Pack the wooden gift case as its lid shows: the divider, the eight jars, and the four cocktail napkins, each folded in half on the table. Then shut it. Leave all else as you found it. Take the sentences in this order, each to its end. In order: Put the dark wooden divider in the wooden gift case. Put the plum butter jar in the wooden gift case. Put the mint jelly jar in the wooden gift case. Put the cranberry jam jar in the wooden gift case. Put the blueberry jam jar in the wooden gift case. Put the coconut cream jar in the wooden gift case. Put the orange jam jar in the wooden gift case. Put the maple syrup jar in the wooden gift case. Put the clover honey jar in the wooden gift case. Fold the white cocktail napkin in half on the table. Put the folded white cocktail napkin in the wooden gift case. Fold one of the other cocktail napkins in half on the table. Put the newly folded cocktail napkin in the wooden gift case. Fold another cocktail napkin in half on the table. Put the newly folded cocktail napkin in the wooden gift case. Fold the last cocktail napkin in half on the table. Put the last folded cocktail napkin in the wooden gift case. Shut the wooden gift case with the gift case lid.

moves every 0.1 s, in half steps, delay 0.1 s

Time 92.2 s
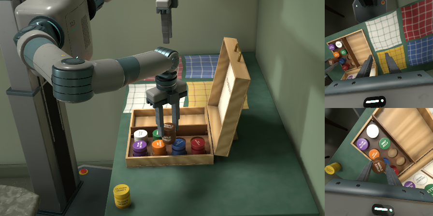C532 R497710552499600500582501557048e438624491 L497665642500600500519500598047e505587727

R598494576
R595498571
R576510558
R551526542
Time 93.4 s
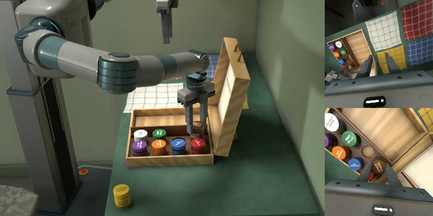C532 R520722569500600500582500557048e463630510 L497665642500600499519501598047e505587727

hold
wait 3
R498498499
hold
hold
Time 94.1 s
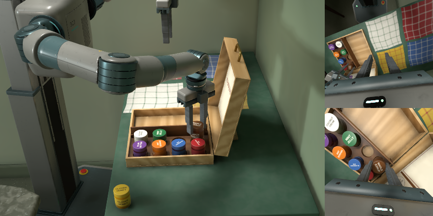C532 R520721569500600500582500557048e463631510 L497665642500600499519501598047e505587727

hold
R498500501
R498504501
R498506501
R498508501
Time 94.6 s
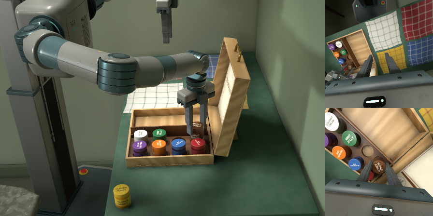C532 R520722569500600500582500557048e463631510 L497665642500600499519501598047e505587727

R498510501
R498514501
R498516501
R499516502
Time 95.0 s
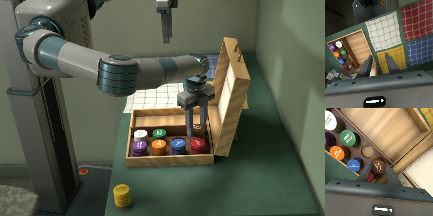C532 R520725569500600500582500557048e463632510 L497665642500600499519501598047e505587727

R499516502
R499514502
R498510501
hold
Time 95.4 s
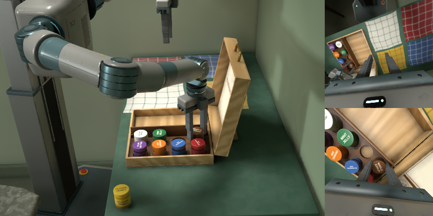C532 R520728569500600500582500557048e464634510 L497665642500600499519501598047e505587727

hold
hold
R499498502500500500510
R499498502500500500507
hold
